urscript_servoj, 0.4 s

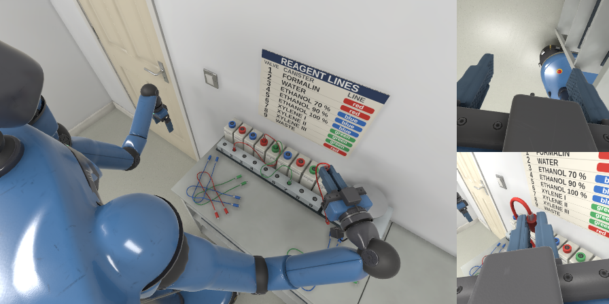R joints 51 26 113 94 -102 -42, 494 -378 509, 64 76 -10, 77 -64 0, 11. L joints 27 20 91 0 -112 -27, 500 427 162, 0 0 -100, 0 -100 0, 94. Torso joints 786. Base. Camera 109 -391 1065, 41 39 -82, 62 -78 -6
servoj([0.8869, 0.4480, 1.9700, 1.6434, -1.7729, -0.7286]) # right
rq_move(224) # right
servoj([0.4672, 0.3566, 1.5891, -0.0002, -1.9461, -0.4672]) # left
rq_move(0) # left
set_torso([0.786])
set_base([0.000, 0.000, 0.0000])

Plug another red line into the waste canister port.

servoj([0.9044, 0.3756, 2.0803, 1.6684, -1.7802, -0.6871]) # right
rq_move(254) # right
set_base([0.000, 0.000, -0.0001])
